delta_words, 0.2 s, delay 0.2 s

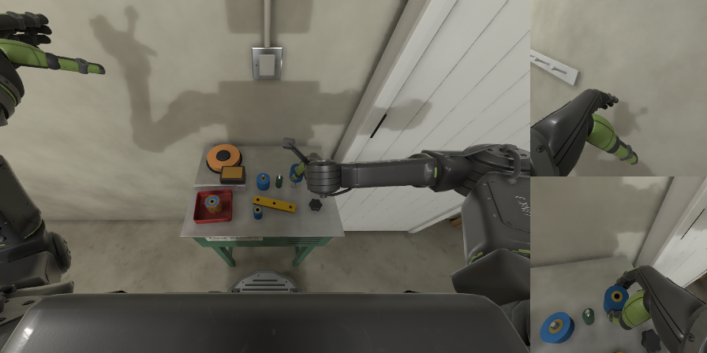R 111 474 358, -34 90 26, 63 1 78, 39, tips 15 19 124, 24 73 126, 6 74 125, -10 43 56, -22 42 51. L -345 119 366, 38 30 88, 77 43 -48, 96, tips 15 12 123, 21 -106 124, 4 -106 125, -13 -107 122, -28 -104 102. Base. Head 0 54. Camera 562, 0 81 58, 100 0 0

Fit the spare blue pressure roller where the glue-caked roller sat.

R right 1 down 6 close 15t505542484i498477493m499478492r500499500l500500500 L right 0 tipaway 0
